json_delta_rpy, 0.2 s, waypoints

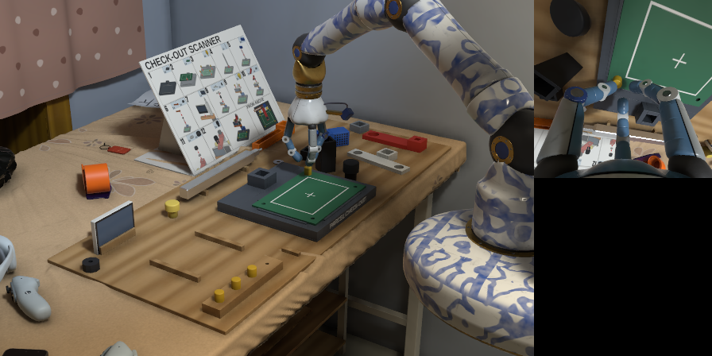R 595 -230 86, 1 0 -100, 28 96 1, 22, tips 0 -19 146, 16 9 146, -17 9 146. Base. Camera -242 1282 829, 48 -77 -42, -85 -53 -1

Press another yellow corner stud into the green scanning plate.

{"arm": {"position": {"x": -11.8, "y": 37.7, "z": 32.7}, "rotation": {"roll": 0.0, "pitch": 0.0, "yaw": 4.5}, "grip": 0.16, "thumb": {"thumb_x": 0.0, "thumb_y": -0.5, "thumb_z": 0.1}, "index": {"index_x": 0.4, "index_y": 0.1, "index_z": 0.1}, "middle": {"middle_x": 0.1, "middle_y": -0.2, "middle_z": 0.0}}}
